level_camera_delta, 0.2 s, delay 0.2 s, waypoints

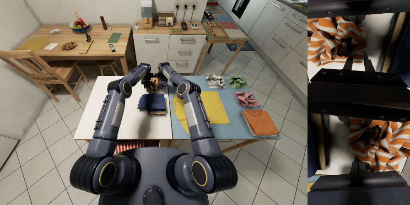R 57 738 648, -7 100 4, -18 -5 98, 1. L -46 738 632, 7 100 1, 2 1 -100, 31. Base. Head 0 56. Camera 1572, 0 83 56, 100 0 0

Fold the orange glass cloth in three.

R500504500499500501499 L500503499499500500496 B500501500
